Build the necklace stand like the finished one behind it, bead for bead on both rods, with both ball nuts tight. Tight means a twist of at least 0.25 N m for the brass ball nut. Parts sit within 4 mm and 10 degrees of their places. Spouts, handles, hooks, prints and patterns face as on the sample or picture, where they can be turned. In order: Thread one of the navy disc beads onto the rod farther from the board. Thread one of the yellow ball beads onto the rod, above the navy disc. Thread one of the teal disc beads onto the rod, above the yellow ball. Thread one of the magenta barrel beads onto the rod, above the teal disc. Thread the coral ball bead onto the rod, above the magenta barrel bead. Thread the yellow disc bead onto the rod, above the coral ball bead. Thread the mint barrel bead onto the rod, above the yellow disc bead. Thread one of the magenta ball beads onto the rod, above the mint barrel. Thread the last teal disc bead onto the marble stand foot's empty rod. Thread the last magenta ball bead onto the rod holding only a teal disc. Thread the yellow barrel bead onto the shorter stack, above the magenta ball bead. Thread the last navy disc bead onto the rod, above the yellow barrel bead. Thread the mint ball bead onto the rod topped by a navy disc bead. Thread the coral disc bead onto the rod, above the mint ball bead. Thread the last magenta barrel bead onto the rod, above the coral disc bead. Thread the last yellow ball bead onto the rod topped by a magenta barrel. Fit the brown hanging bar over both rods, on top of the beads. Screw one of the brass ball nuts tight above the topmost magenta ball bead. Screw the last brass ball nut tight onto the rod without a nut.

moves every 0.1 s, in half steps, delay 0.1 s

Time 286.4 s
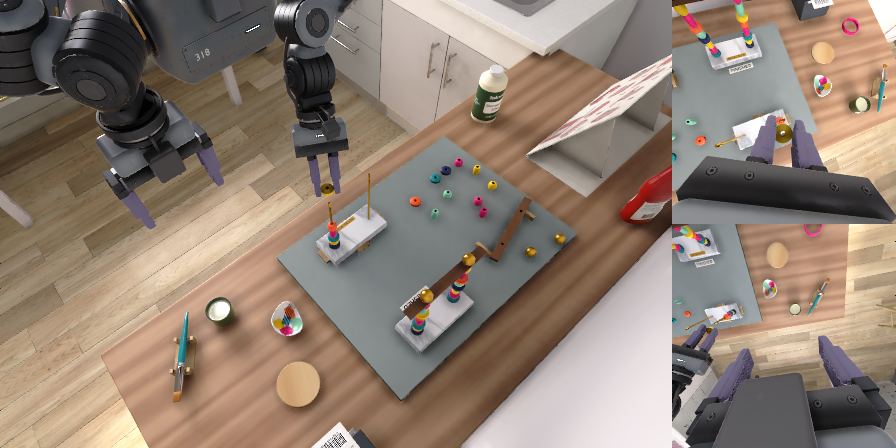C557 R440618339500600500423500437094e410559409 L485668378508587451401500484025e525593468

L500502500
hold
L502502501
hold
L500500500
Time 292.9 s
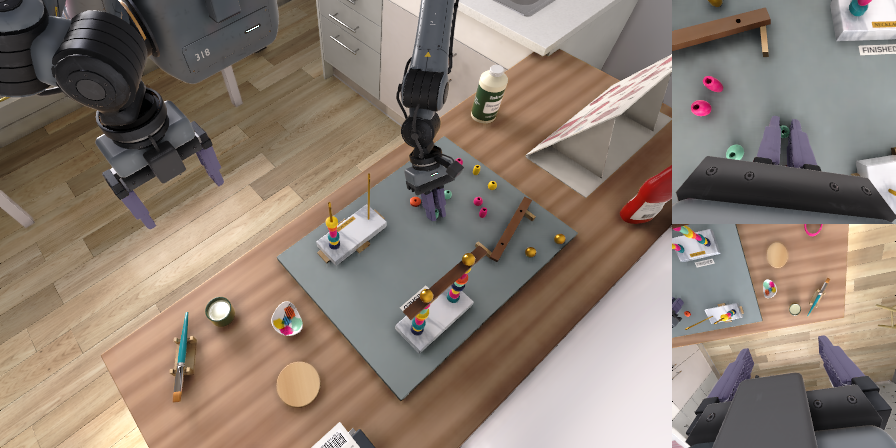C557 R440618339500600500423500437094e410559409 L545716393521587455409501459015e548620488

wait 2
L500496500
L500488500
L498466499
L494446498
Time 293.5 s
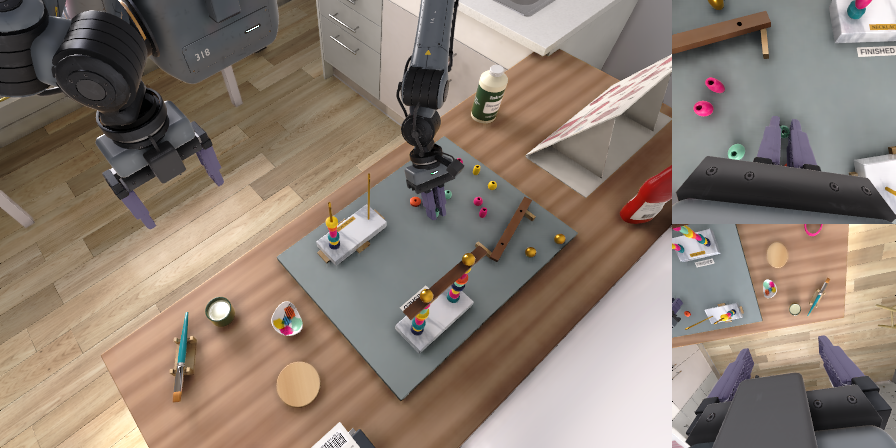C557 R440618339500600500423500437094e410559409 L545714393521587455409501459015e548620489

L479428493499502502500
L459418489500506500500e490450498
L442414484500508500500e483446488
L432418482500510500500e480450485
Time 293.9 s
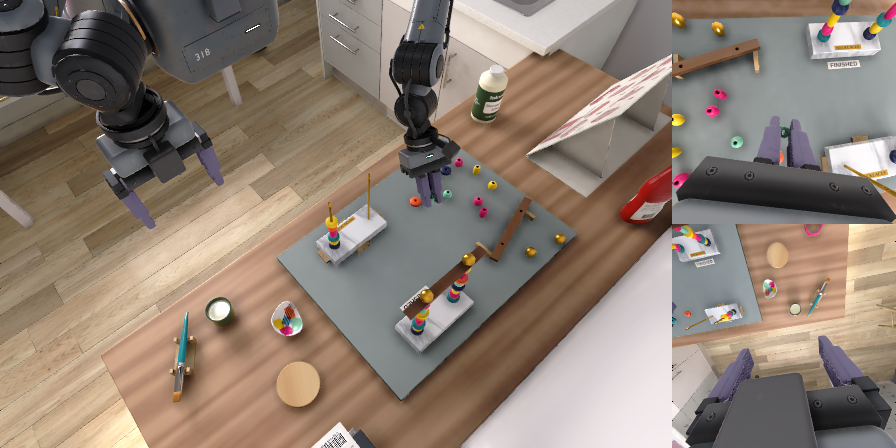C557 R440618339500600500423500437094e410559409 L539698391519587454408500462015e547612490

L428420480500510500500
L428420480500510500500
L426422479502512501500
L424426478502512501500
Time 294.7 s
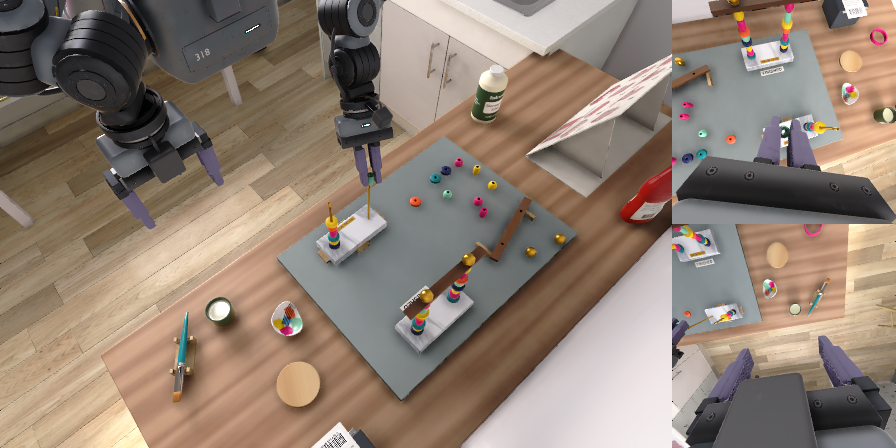C557 R440618339500600500423500437094e410559409 L503667382511587451403500477015e534593479

L416498477500508500500
L435506483500506500500
L462506488
L483504495
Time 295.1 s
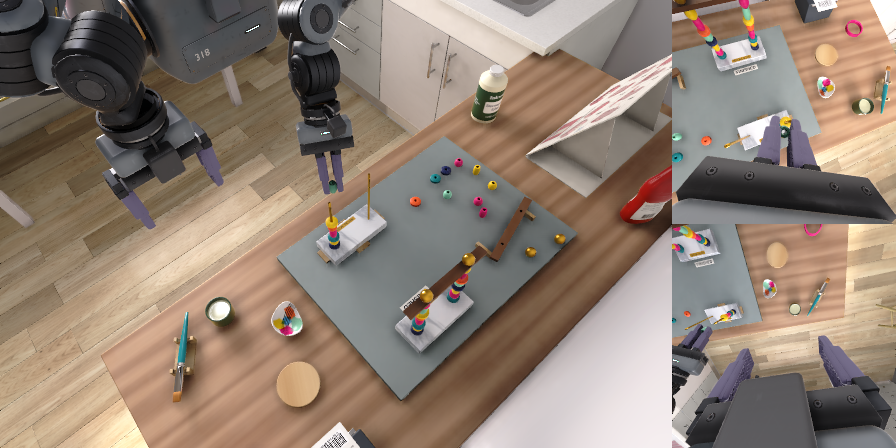C557 R440618339500600500423500437094e410559409 L487667378509587451401500483015e525591470

L494504499499502502500
L498506499
L502504501500500500500
L502502501
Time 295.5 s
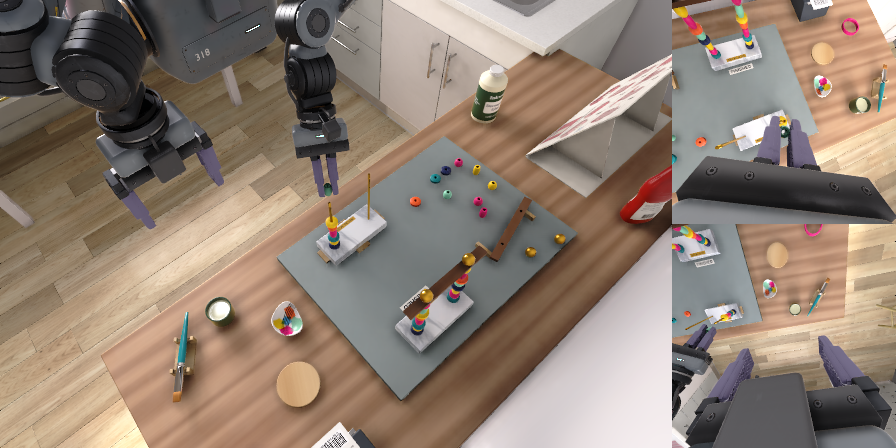C557 R440618339500600500423500437094e410559409 L486668377508587451401500484015e524592468

hold
hold
hold
L501500492
L502500486
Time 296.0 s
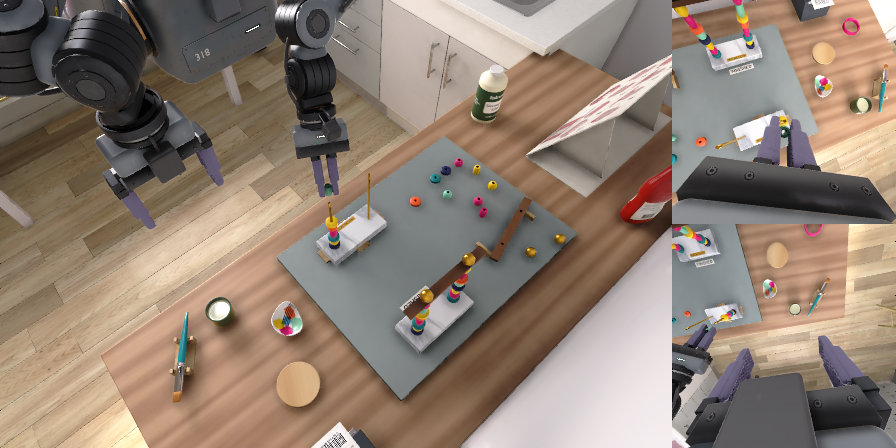C557 R440618339500600500423500437094e410559409 L486668377508587451401500484015e524592468

L501502483
L500504485
L499506491
L502506496
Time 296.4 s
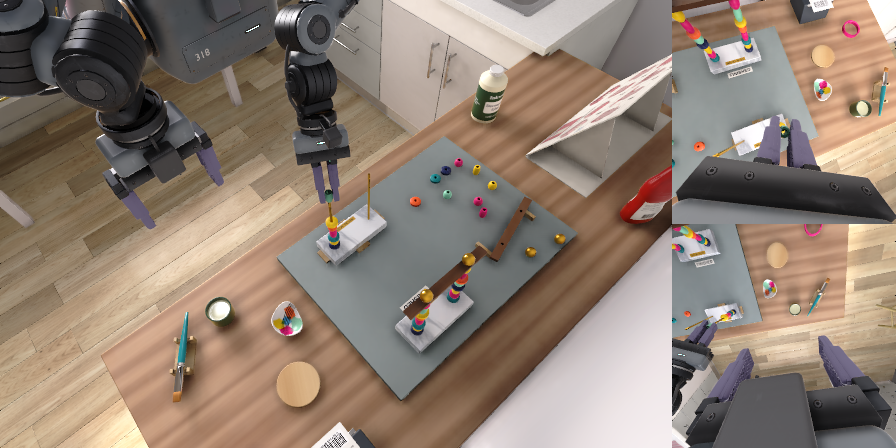C557 R440618339500600500423500437094e410559409 L486669374508587451401500484015e523593466

L501510498
L500516500
L500522500
L500528500
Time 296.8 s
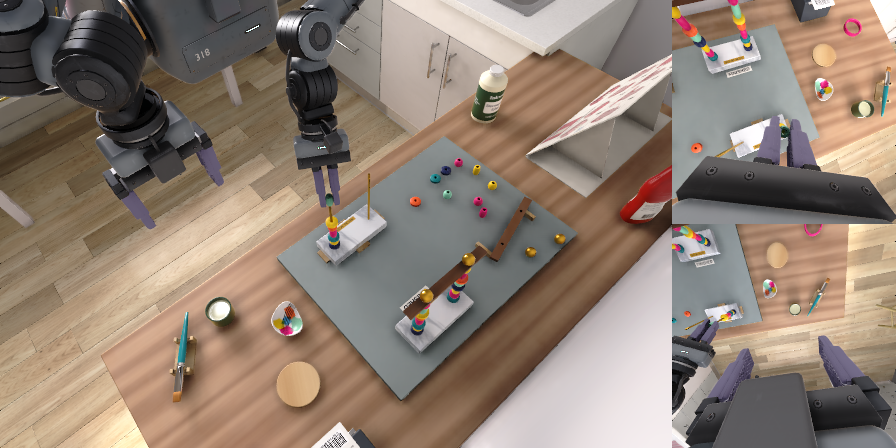C557 R440618339500600500423500437094e410559409 L486672373508587451401500484015e523594466

L500542500
L500554500
L500550500
L500540500500500500515
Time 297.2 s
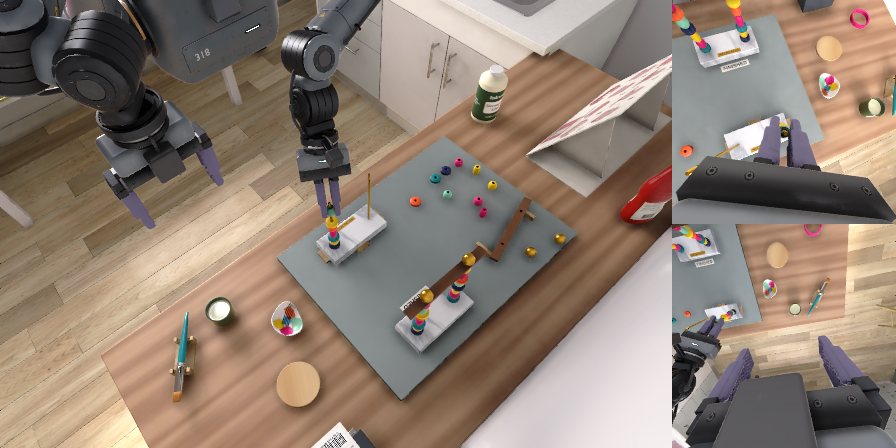C557 R440618339500600500423500437094e410559409 L486681373508587451401500484015e524599464

L500524500
L500512500
L500504500
hold
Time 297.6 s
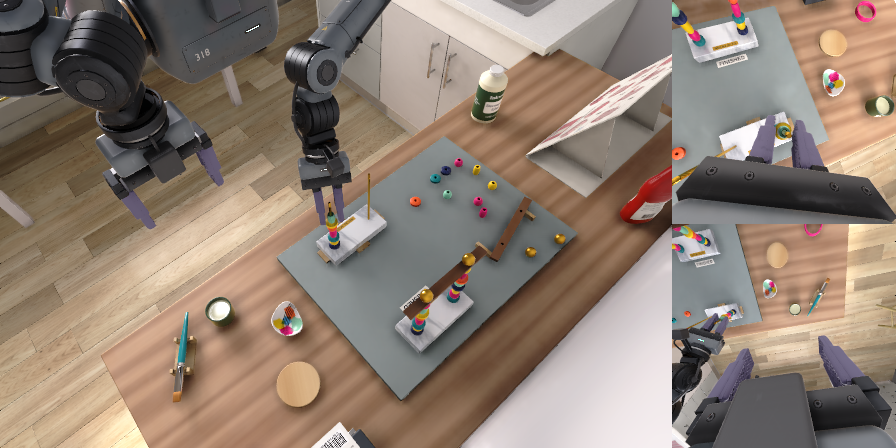C557 R440618339500600500423500437094e410559409 L486686373508587451401500484030e524602462

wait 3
L500498504
L500494511
L495486526e506478516
L494478543e513474525
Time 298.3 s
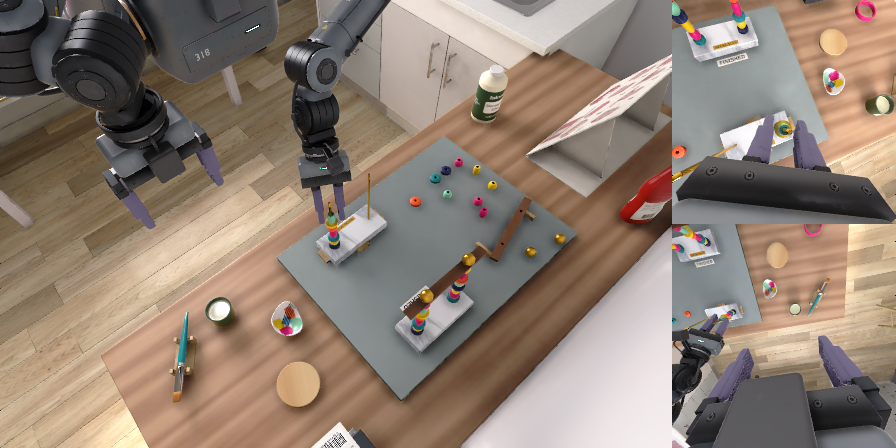C557 R440618339500600500423500437094e410559409 L486685374508587451401500484030e525602463

L508480562500498500500e529480539
L526490576500496500500e541486552
L548508575500494500500
L568524564502492501504
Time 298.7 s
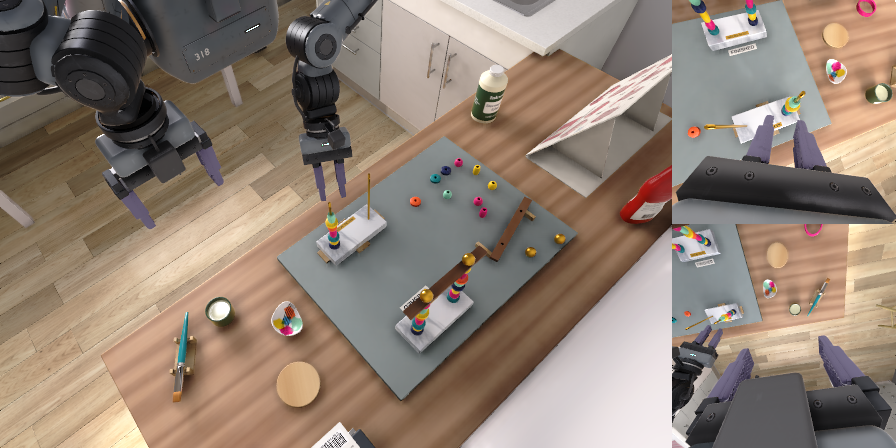C557 R440618339500600500423500437094e410559409 L488682387509586450402500483030e531597472

L585530550502492501500
L595532532500492500500
L600532517500492500500e535522554
L602530507500492500500
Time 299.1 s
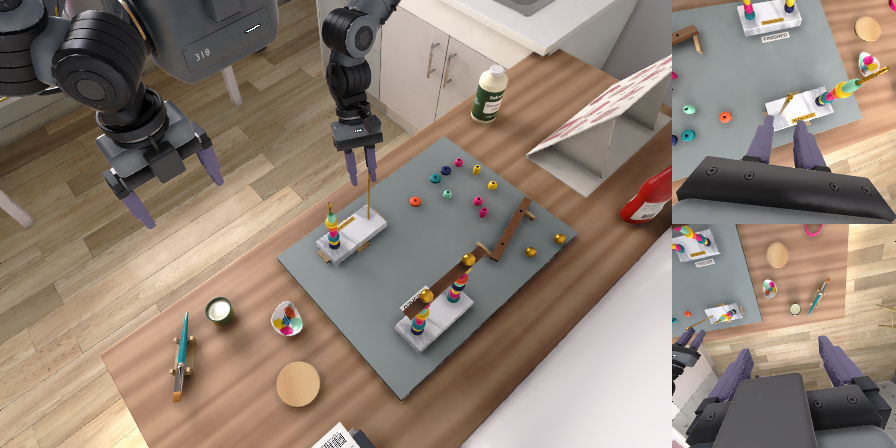C557 R440618339500600500423500437094e410559409 L506688398512587451403500477034e542602486

L605528504500490500500
L605528504501490498500
L602528505501492498500
L601528504500492500500
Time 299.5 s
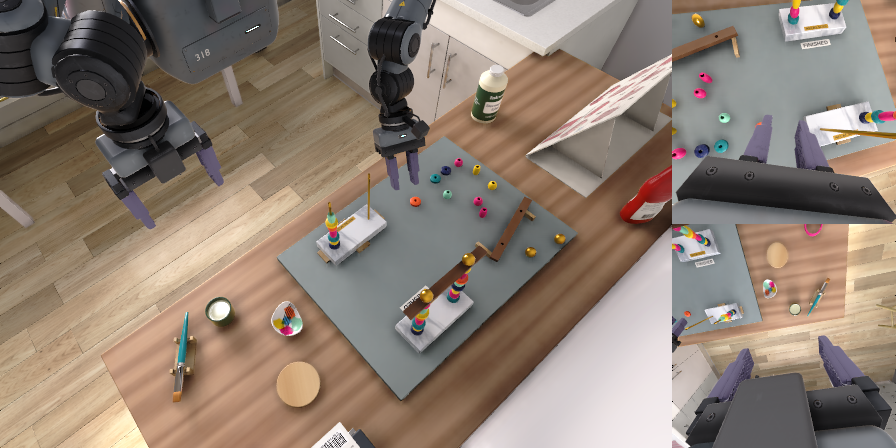C557 R440618339500600500423500437094e410559409 L529694400515587453405500470034e548607495

L603530503500492500500e512520523
L603530503498492499500e509516519
L601528502498492499500
L596528504500492500500
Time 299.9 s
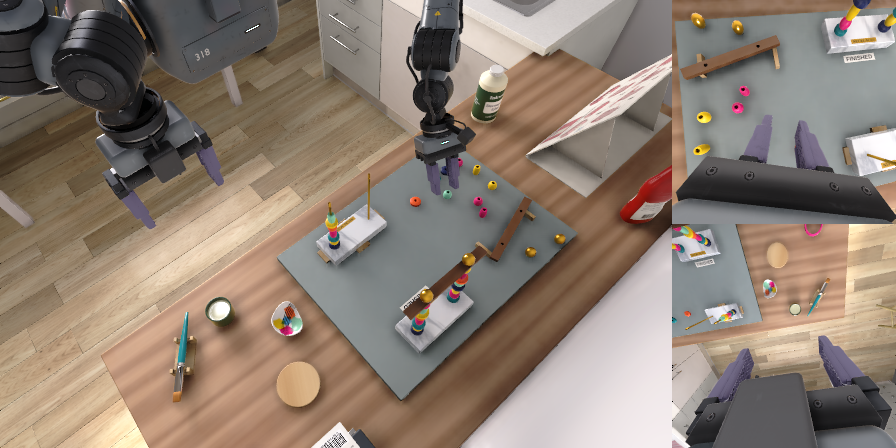C557 R440618339500600500423500437094e410559409 L551701400518587453407500464034e551612501

L579520503500494500500
L560516502500494500500
L537514501
L517514501
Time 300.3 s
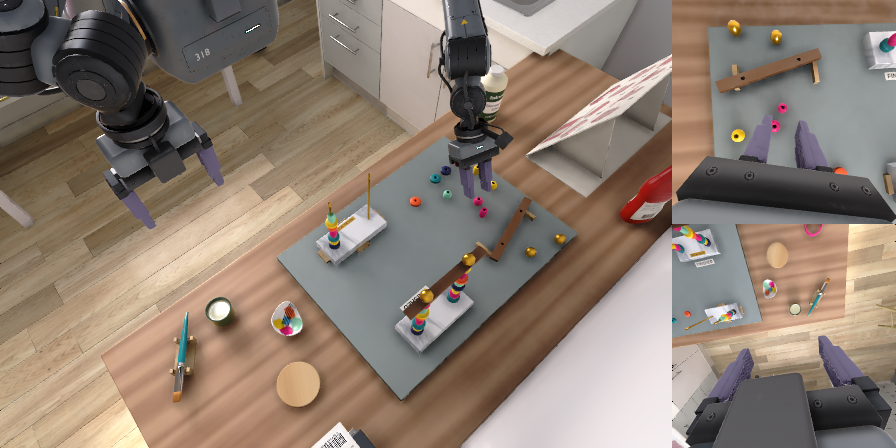C557 R440618339500600500423500437094e410559409 L569706401520587455409500460034e552616502

L504514500
L501510498
L500506500
L500502500
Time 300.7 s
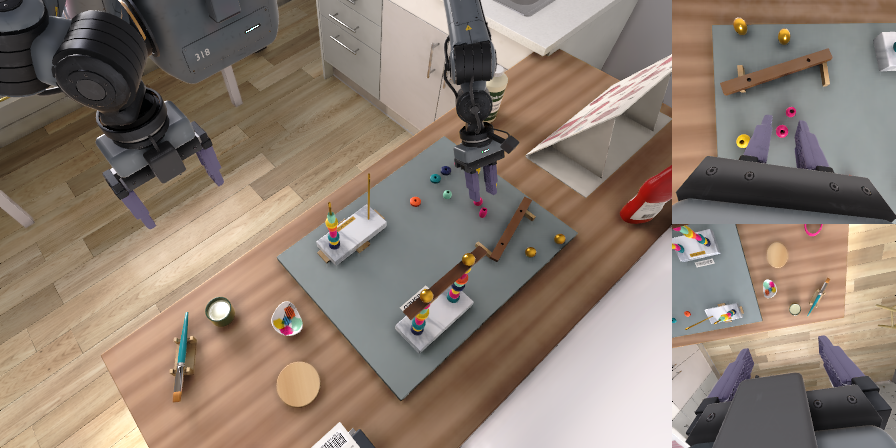C557 R440618339500600500423500437094e410559409 L572709401520587455409500459034e552618501

hold
hold
hold
L500502500
L500506500
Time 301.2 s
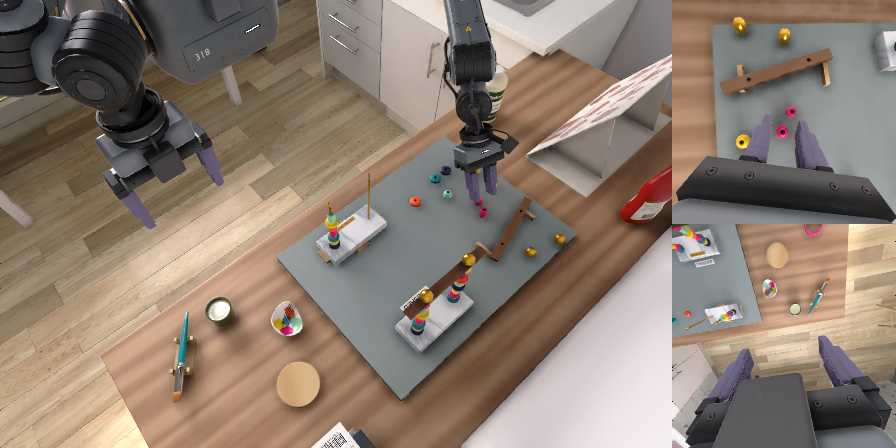C557 R440618339500600500423500437094e410559409 L572709401520587455409500459034e552618501

L500516500
L498524499
L497528501
L500526500500500500483
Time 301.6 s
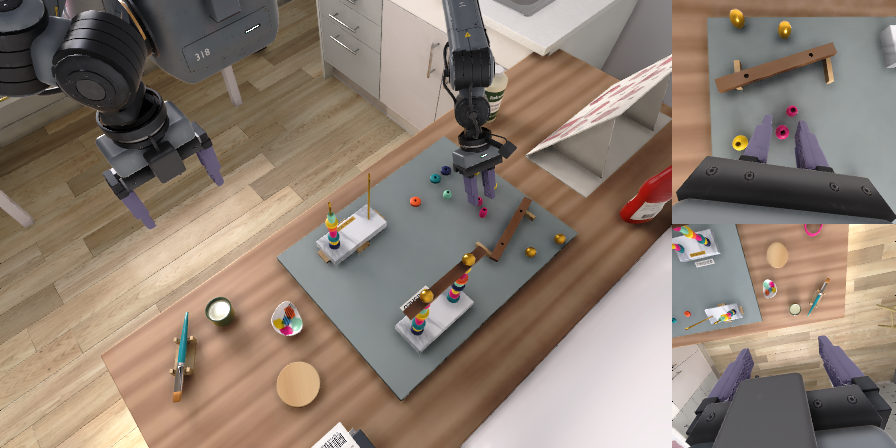C557 R440618339500600500423500437094e410559409 L571713401520587455409500459034e552620500

L502520501
L500510500
L500502500
hold
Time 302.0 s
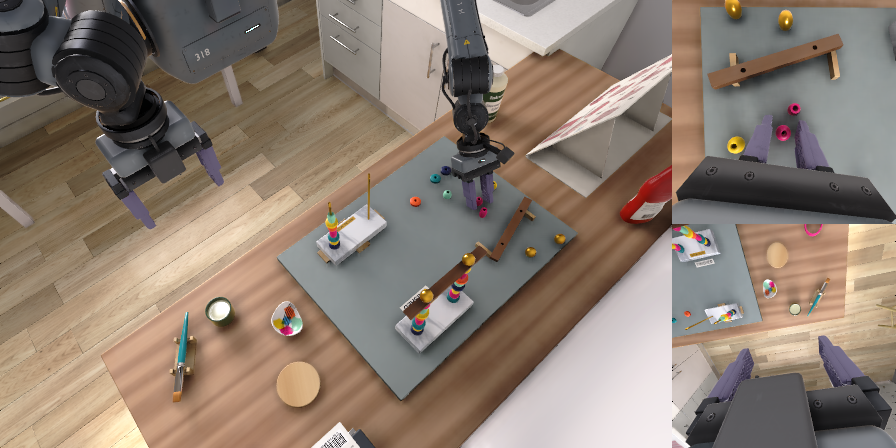C557 R440618339500600500423500437094e410559409 L571716401520587455409500459034e552622499

hold
hold
hold
hold
hold
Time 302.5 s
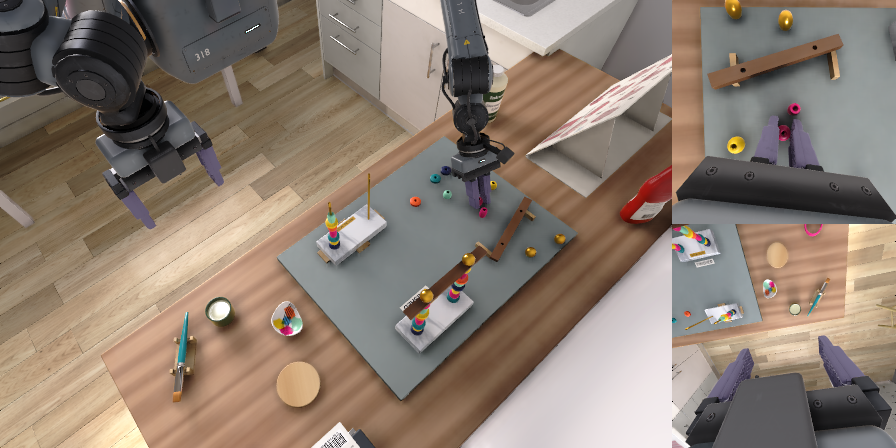C557 R440618339500600500423500437094e410559409 L571716401520587455409500459019e552622499

L500496500
L500488500
L500468500
L494450498
L473436491500502500500e496460505
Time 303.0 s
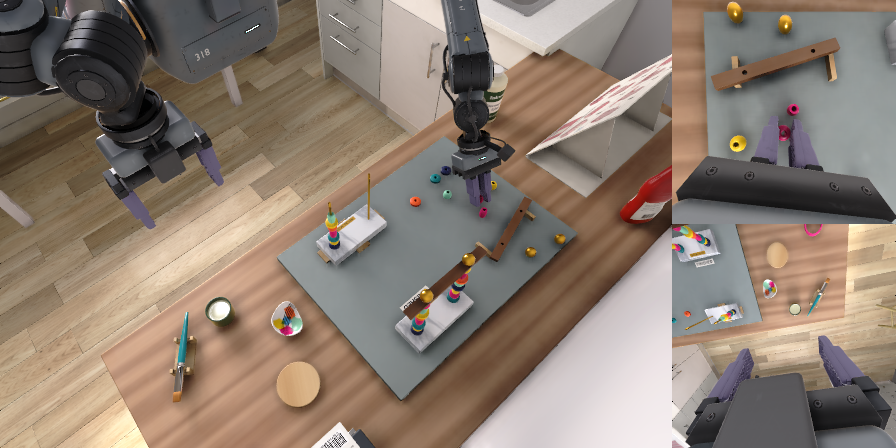C557 R440618339500600500423500437094e410559409 L571713401520587455409500459019e552620500

L447432486500504500500
L428436480500506500500
L417442475500508500500
L411444475500508500500
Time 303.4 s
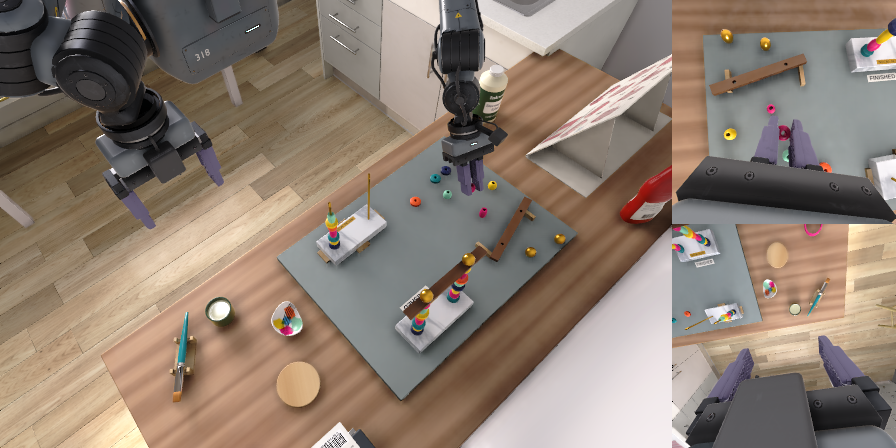C557 R440618339500600500423500437094e410559409 L561699398519587454408500462019e551612500

L411444475500508500500
L411444475500508500500e478460469
L411444475502508501500
L412444473502508501500
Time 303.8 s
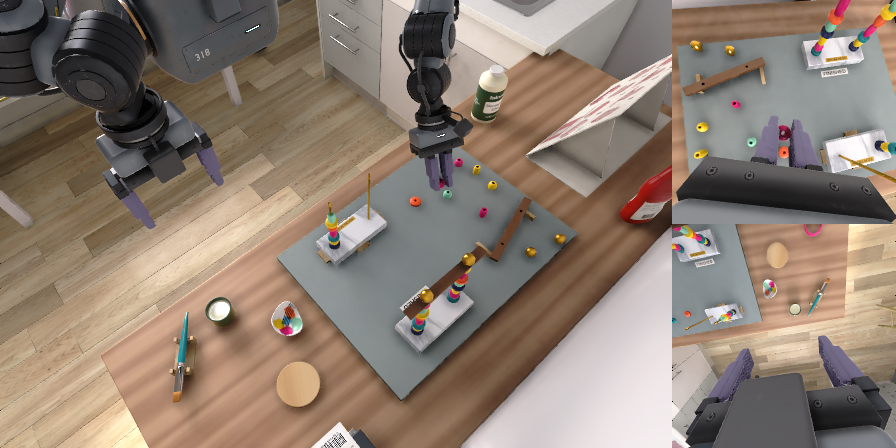C557 R440618339500600500423500437094e410559409 L541686393516586452405500468019e547605495

L411446475500508500500
L411448475500508500500
L409450474500510500500
L407456473500510500500e460466457
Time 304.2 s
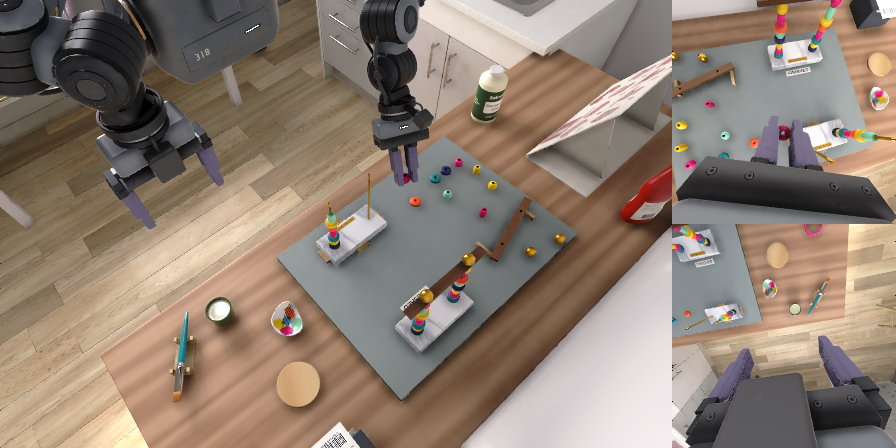C557 R440618339500600500423500437094e410559409 L522674387514587452404500473019e541597487

L403468473500508500500e455470452
L401480473500508500500e452480449
L403492472502508501500e453490447
L419500476500506500500e459494454
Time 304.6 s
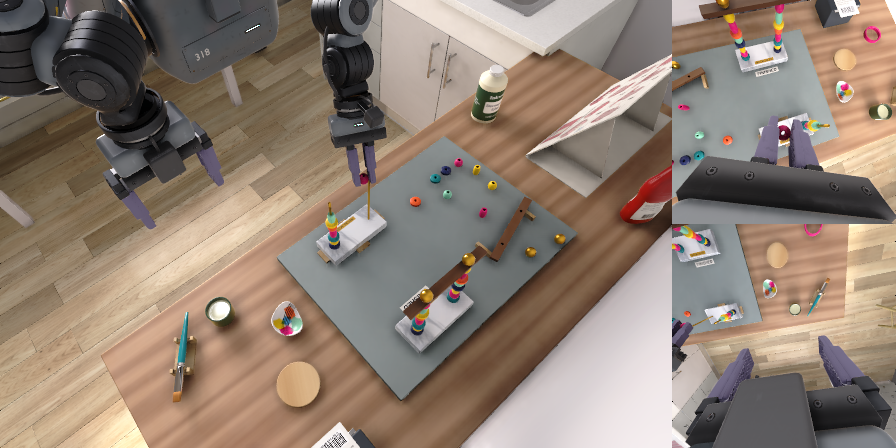C557 R440618339500600500423500437094e410559409 L500667381511586451402501480019e531591477

L438504482499506502500
L463506491
L483506495
hold
